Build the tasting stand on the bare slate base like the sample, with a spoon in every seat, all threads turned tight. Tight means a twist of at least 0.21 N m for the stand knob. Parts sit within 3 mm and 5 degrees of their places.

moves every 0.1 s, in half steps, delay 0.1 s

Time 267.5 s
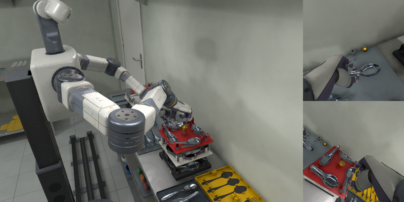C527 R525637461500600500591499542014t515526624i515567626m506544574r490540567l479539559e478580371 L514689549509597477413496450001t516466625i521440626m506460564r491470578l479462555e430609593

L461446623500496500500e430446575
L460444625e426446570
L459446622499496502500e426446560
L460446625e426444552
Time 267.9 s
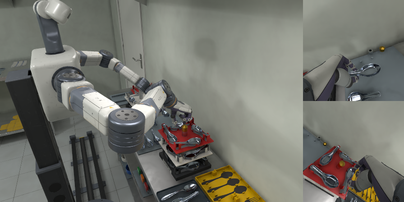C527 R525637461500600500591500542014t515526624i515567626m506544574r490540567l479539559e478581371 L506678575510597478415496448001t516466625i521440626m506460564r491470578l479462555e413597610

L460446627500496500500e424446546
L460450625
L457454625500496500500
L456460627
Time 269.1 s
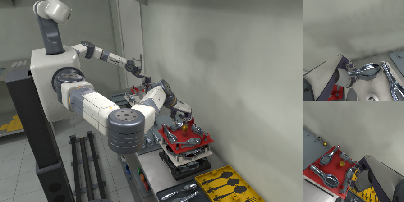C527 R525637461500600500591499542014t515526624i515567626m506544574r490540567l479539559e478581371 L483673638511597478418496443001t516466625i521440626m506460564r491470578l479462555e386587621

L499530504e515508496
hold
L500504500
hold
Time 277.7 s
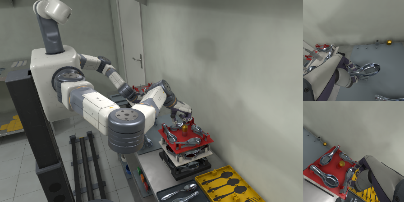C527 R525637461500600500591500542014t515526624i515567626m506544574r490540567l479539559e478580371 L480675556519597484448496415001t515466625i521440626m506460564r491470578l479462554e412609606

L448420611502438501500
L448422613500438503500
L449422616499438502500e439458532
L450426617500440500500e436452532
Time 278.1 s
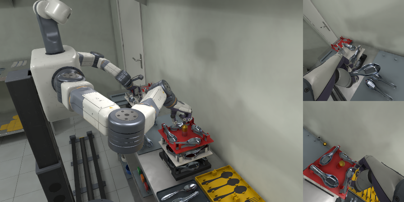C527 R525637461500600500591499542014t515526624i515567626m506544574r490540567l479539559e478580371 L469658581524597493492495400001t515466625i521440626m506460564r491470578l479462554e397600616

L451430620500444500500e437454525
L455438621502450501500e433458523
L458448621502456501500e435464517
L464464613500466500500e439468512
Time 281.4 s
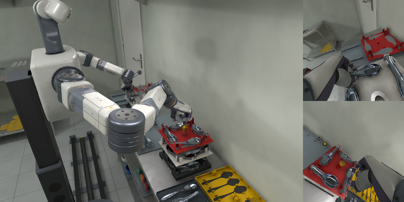C527 R525637461500600500591499542014t515526624i515567626m506544574r490540567l479539559e478580371 L453679633522597509554495416001t515466625i521440626m506460564r491470578l479462554e381600618

hold
hold
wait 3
Lt499512500i495490500m501498509r499492490l500500504
Lt499513500i495488500
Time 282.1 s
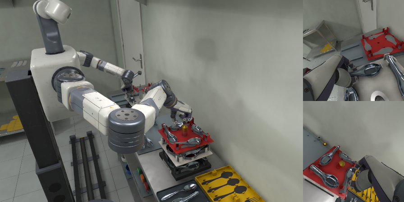C527 R525637461500600500591499542014t515526624i515567626m506544574r490540567l479539559e478580371 L453680633522597509554495416001t515466625i521440626m506460564r491470578l479462554e381600618

Ll500499504
Li497495499m500498504r500498498l500499502
Li499498500
Lr500499499
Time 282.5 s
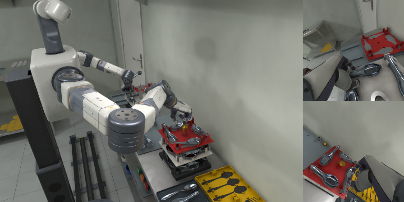C527 R525637461500600500591499542014t515526624i515567626m506544574r490540567l479539559e478580371 L453680633522597509554495416021t514479625i515428625m507457573r490462568l479461559e380600618

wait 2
Lt501500500r500499499
L500498500
L500486500
L500468500
L500444500
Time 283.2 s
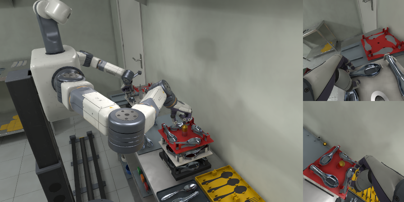C527 R525637461500600500591500542014t515526624i515567626m506544574r490540567l479539559e478580371 L453679633522597509554495416022t515479625i515427626m507457574r490460567l479461559e380600619

L500424500
L502420501
L500436500
L500460500
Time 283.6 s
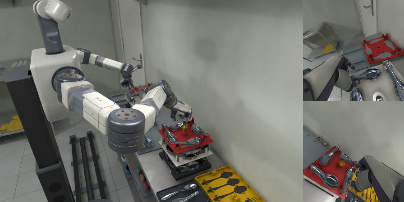C527 R525637461500600500591499542014t515526624i515567626m506544574r490540567l479539559e478580371 L453664633522597509554495416022t515479625i515427626m507457574r490460567l479461559e377595620

Le500488503
hold
hold
hold
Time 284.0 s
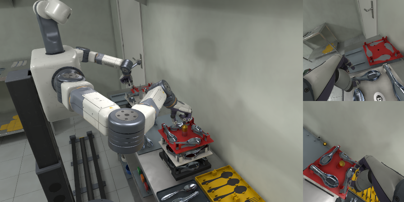C527 R525637461500600500591500542014t515526624i515567626m506544574r490540567l479539559e478581371 L453661633522597509554495416022t515479625i515427626m507457574r490460567l479461559e377593620

L500500500
B501505500
B501513500
B502523500
L497504508500500500500 B503532500
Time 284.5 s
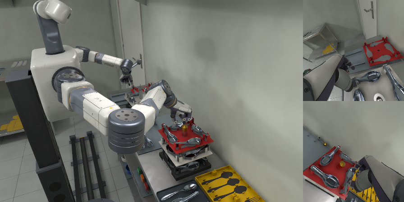C527 R525637462500600501591499542014t515526624i515567626m506544574r490540567l479539559e477580373 L452661634522597509554496416022t515479625i515427626m507457574r490460567l479461559e376593623

B503541500
L498504506 B503547500
B504554500
B505560500
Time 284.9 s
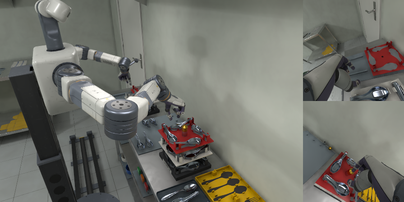C527 R519637478500600500591500542014t515526624i515567626m506544574r490540567l479539559e472580388 L446661650522597509554496416022t515479625i515427626m507457574r490460567l479461559e371593638

B505565500
B505569500
B505570500
B505572500
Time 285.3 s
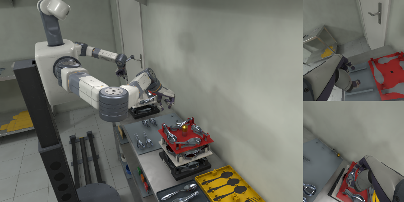C527 R508637507500600500591500542014t515526624i515567626m506544574r490540567l479539559e460581421 L436661679522597509554496416022t515479625i515427626m507457574r490460567l479461559e358593670

B505570500
B505569500
B505566500
B505562500
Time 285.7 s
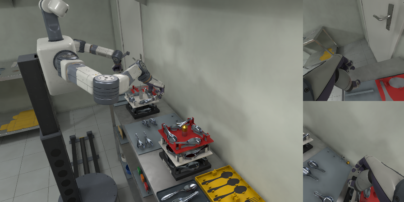C527 R499637532500600500591499542014t515526624i515567626m506544574r490540567l479539559e452580442 L426661704522597509554496416022t515479625i515427626m507457574r490460567l479461559e351593691

B504556500
B504551500
B504543500
B502535500
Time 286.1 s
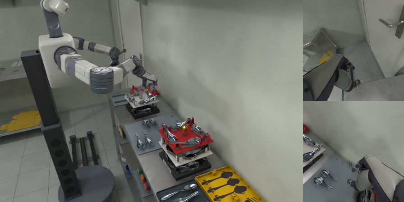C527 R490637556500600500591499542014t515526624i515567626m506544574r490540567l479539559e443581465 L418661727522597509554495416022t515479625i515427626m507457574r490460567l479461559e342593714

B501527500
B502517500
B501508500
hold
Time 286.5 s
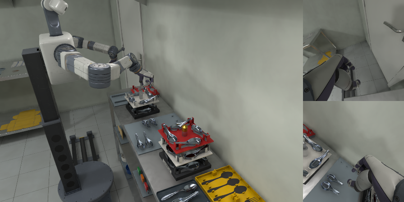C527 R486637567501600500591499542014t515526624i515567626m506544574r490540567l479539559e439581476 L413661739522597509554495416022t515479625i515427626m507457574r490460567l479461559e338593726

hold
hold
hold
hold
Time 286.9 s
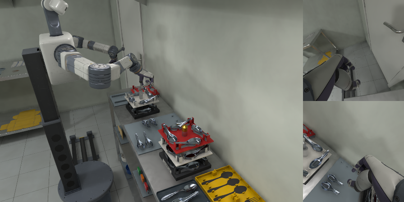C527 R486637566500600501591499542014t515526624i515567626m506544574r490540567l479539559e439580476 L413661738522597509554496416022t515479625i515427626m507457574r490460567l479461559e338593726

hold
hold
hold
R492504511498492499500t500497500i500504500 L505496496499510502500
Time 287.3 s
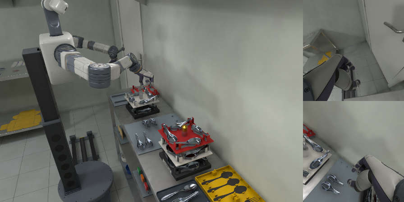C527 R486637567500600500591500542014t515526624i515567626m506544574r490540567l479539559e439580476 L413661739522597509554496416022t515479625i515427626m507457574r490460567l479461559e338593726

R479510529497480498500t500495500i500505500 L512494494498524506500
R458518556492464497500 L523488489495544514500
R443524580490448493500 L533484482494562518500
R425532604487434490500 L545478476495580524500
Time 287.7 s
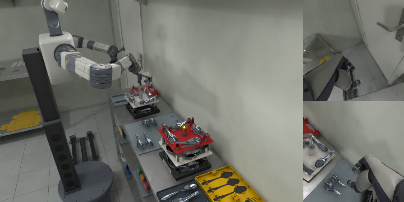C527 R481639574502600497583500556021t515522624i515572626m506544574r490540567l479539559e443582481 L416660737518598503537496407022t515479625i515427626m507457574r490460567l479461559e337592726

R416538617487426488500e564520575 L550474473497590528500
R414540623490424487500 L553474469501594528500
R419540622494428485500 L552474467506596529500e520478503
R435540614496444489500 L552474464513598527500
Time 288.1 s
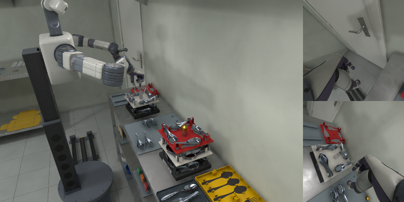C527 R467645593512599493552500586022t515521624i515572626m506544574r490540567l479539559e453586493 L424655732502600497487497401022t515479625i515427626m507457574r490460567l479461559e339590727

R451538606497456490500 L552472464517598525500
R471542606499464492500 L550476463519598522500
R485550611499466492500e530526610 L551476461523598519500
R499560622500464493500e523526617 L549478464525596516500
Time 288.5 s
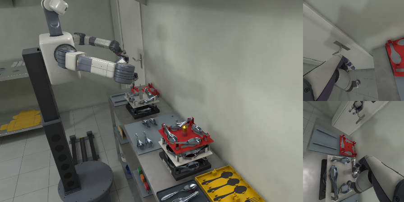C527 R457653615521598495521500598022t515521624i515572626m506544574r490540567l479539559e462592513 L433650725486598511429498429022t515479625i515427626m507457574r490460567l479461559e343587727

R509566632500460490500e515526624 L549478464527596510500
R516572636502458491500e506526629 L549482464528598506500
R520574637503458490500e499514632 L546482465529598501500
R522570628503460490500e490510627 L547484467528596496500
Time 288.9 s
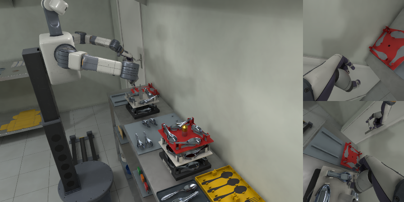C527 R458665639527596501495501600022t515521624i515572626m506544574r490540567l479539559e465597537 L443646719493593536401498486022t515479625i515427626m507457574r490460567l479461559e345585727

R522564618504462491500 L547486470529596491500
R518560593503470492500 L548492476524590488500
R515558566504478495500 L546496479520584487500e510480500
R510550537 L542502484515570486500e516480499
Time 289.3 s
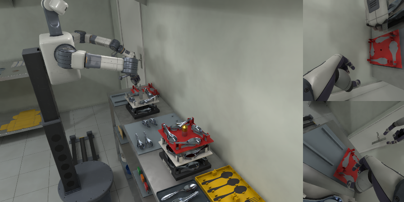C527 R462678663532594509470501595022t515521624i515572626m506544574r490540567l479539559e462599561 L454643714525584548412499547022t515479625i515427626m507457574r490460567l479461559e345583727

R508538516 L538506489512558487500
R503522502 L538514493510550487500
L537520497508544489500e522534494
L541534498507542488500
